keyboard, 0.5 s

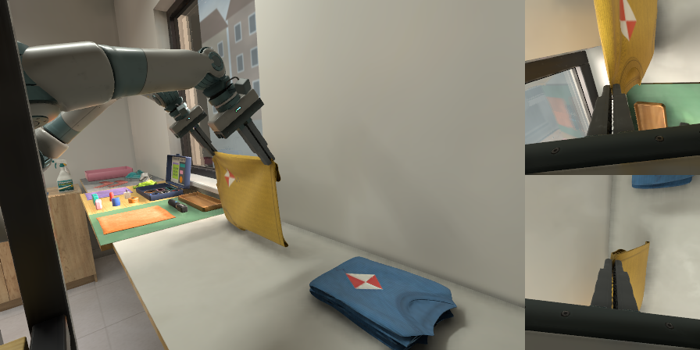R 9 76 696, 49 82 31, -70 58 -42, 3. L -193 73 1027, 49 81 32, -69 59 -42, 4. Base. Camera 353, -1 17 99, 100 6 0

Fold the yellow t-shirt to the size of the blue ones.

R> a11 f11 s7 x1 L> a11 f12 s7 j1 x2
